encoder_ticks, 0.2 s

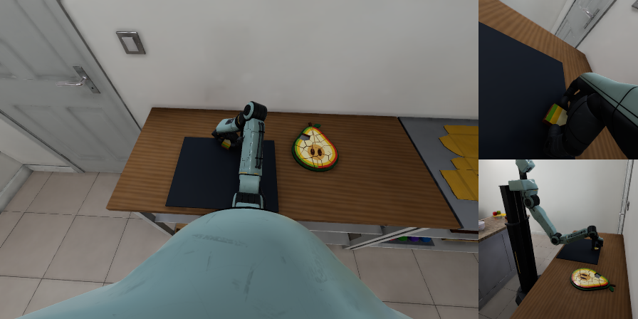R joints 2 28 89 35 -99 -58, 655 102 866, 0 0 -100, 39 92 0, 27, tips 22 24 128, 22 89 131, 8 52 89, -13 48 80. Torso joints 606. Base. Camera 101 5 1574, 55 4 -83, 7 -100 0
2070,2364,3055,2443,916,1389,27,22,24,128,22,89,131,8,52,89,-13,48,80,606,0,0,2048

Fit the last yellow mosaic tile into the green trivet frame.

2070,2364,3056,2443,916,1389,24,22,27,128,22,85,131,8,52,89,-13,49,80,606,0,0,2048
